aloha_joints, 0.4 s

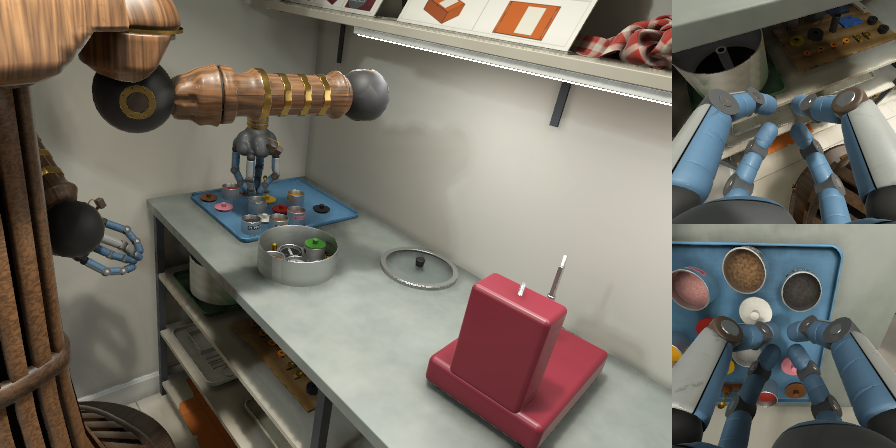R joints 40 92 -101 110 88 -80 -40, 625 -132 943, -1 0 -100, -35 94 0, 19, tips 0 -19 179, 19 0 178, 0 19 179, -19 0 178. L joints 81 -58 -16 134 40 -108 18, 350 66 763, 57 -66 -49, -32 -73 60, 29, tips 0 25 178, 24 0 178, 0 -24 178, -24 0 178. Torso joints 323. Base. Camera -539 -890 1495, 84 35 -42, 43 -89 12
[1.418, -1.006, -0.285, 2.342, 0.691, -1.879, 0.319, 0.15, 0.000, 0.025, 0.178, 0.024, 0.000, 0.178, 0.000, -0.024, 0.178, -0.024, 0.000, 0.178, 0.697, 1.597, -1.756, 1.925, 1.535, -1.396, -0.698, 0.10, 0.000, -0.019, 0.179, 0.019, 0.000, 0.178, 0.000, 0.019, 0.179, -0.019, 0.000, 0.178, 0.323, 0.000, 0.000, 0.000]

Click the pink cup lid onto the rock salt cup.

[1.417, -1.009, -0.286, 2.348, 0.691, -1.881, 0.322, 0.15, 0.000, 0.025, 0.179, 0.024, 0.000, 0.179, 0.000, -0.024, 0.179, -0.025, 0.000, 0.179, 0.487, 1.577, -1.742, 1.780, 1.538, -1.402, -0.559, 0.10, 0.000, -0.019, 0.179, 0.018, 0.000, 0.179, 0.000, 0.018, 0.179, -0.019, 0.000, 0.178, 0.321, 0.000, 0.000, 0.000]
